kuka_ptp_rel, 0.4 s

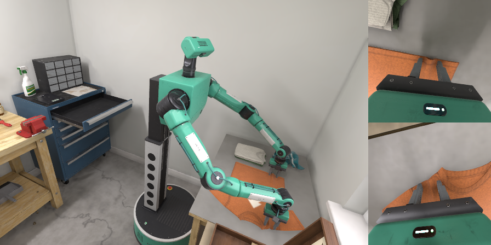R joints 49 18 -55 51 48 -79 -65, 705 -219 814, 0 0 -100, -100 -1 0, 39. L joints 63 21 -90 49 77 -67 -60, 711 224 815, -1 0 -100, 100 0 -1, 38. Torso joints 791. Base. Camera 461 -1053 1740, -31 83 -47, 91 40 10

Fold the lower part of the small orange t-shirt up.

R: PTP_REL {A1 0.01, A2 -0.06, A3 0.14, A4 -0.16, A5 -0.01, A6 0.05, A7 0.29}
R: GRIP(21.1)
L: PTP_REL {A1 0.04, A2 0.07, A3 -0.17, A4 0.39, A5 -0.44, A6 0.11, A7 0.49}
L: GRIP(19.9)
